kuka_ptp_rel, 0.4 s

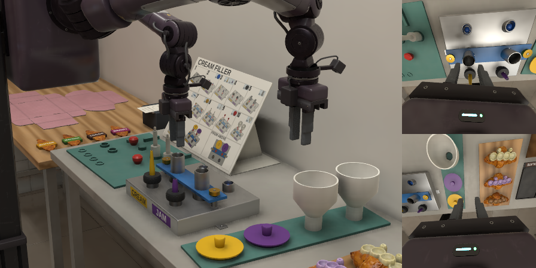R joints 122 60 -133 100 -72 12 126, 475 -361 1145, 0 0 -100, 1 -100 0, 28. L joints 82 27 -107 102 -71 -11 -24, 409 79 1016, 0 0 -100, -14 -99 0, 42. Torso joints 935. Base. Camera -366 -1400 1613, 47 82 -33, 87 -50 -1

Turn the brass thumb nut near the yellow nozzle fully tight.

R: PTP_REL {A1 -0.17, A2 -0.03, A3 -0.07, A4 -0.21, A5 0.18, A6 0.01, A7 -0.15}
L: PTP_REL {A1 -5.70, A2 8.25, A3 -1.07, A4 -1.35, A5 4.82, A6 -4.49, A7 12.97}
SET_torso({t1 0.8})
